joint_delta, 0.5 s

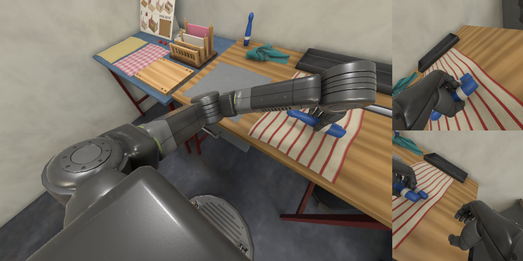R joints 87 71 -62 120 -108 75 -128, 498 -279 914, 0 17 -99, 100 -1 0, 42, tips 15 18 124, 21 75 126, 4 75 126, -12 76 122, -27 78 109. L joints 76 6 -59 94 33 -95 56, 549 -71 851, -1 -7 -100, -98 20 0, 20, tips 15 -28 124, 21 -64 125, 3 -62 125, -13 -62 121, -27 -59 110. Torso joints 171. Base. Head 40 49. Camera 140 48 1237, 35 42 -84, 63 -76 -12

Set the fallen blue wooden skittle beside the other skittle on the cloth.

Rt500500500i500500500m500500500r500500500l500500500 L485500483497483509502485t501487496i499508498m501506498r500500500l500500500 B500500500
